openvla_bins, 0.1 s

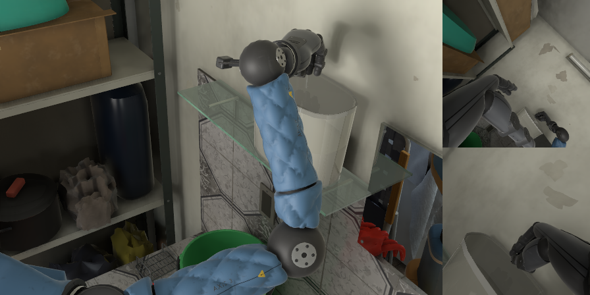R 156 -150 1022, 32 39 86, 44 -87 24, 0, tips 16 43 122, 24 53 125, 6 52 125, -13 51 121. L -442 -173 920, 98 8 -19, -20 60 -78, 96, tips 17 13 122, 29 -106 124, 6 -107 125, -18 -107 121. Camera 2237, 0 -83 -56

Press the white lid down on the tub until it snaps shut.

125 126 122 128 128 128 0 128 126 128 128 130 128 128 130 128 128 129 128 128 128 128 128 128 128 255 128 128 128 128 128 128 128 128 128 128 128 128
